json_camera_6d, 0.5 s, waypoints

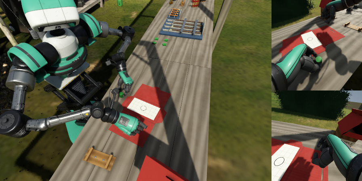R 19 164 733, 44 36 82, 80 27 -54, 11, tips 17 28 106, 18 66 107, 6 43 74, -9 40 66, -21 39 59. L -85 19 935, -28 88 38, -78 -44 44, 10, tips 15 -29 124, 15 -64 125, 6 -44 69, -10 -40 61, -20 -39 55. Base. Camera 1537, -3 -68 -74
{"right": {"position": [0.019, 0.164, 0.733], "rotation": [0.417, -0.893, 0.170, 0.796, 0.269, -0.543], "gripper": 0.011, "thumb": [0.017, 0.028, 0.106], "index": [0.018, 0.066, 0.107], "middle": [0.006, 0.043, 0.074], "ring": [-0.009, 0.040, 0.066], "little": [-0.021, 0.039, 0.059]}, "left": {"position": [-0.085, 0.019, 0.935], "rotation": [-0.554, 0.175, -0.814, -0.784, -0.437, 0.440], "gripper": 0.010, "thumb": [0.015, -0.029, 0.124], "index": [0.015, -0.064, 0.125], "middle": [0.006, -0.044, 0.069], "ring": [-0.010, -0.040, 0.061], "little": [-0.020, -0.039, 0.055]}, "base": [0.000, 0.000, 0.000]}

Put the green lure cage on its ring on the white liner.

{"right": {"position": [0.019, 0.164, 0.733], "rotation": [0.417, -0.893, 0.170, 0.796, 0.269, -0.543], "gripper": 0.012, "thumb": [0.018, 0.028, 0.106], "index": [0.018, 0.065, 0.107], "middle": [0.006, 0.043, 0.074], "ring": [-0.009, 0.040, 0.066], "little": [-0.021, 0.040, 0.059]}, "left": {"position": [-0.084, 0.015, 0.929], "rotation": [-0.548, 0.178, -0.818, -0.790, -0.432, 0.435], "gripper": 0.000, "thumb": [0.015, -0.039, 0.122], "index": [0.017, -0.054, 0.123], "middle": [0.007, -0.045, 0.063], "ring": [-0.010, -0.041, 0.057], "little": [-0.021, -0.040, 0.052]}, "base": [0.000, 0.000, 0.000]}
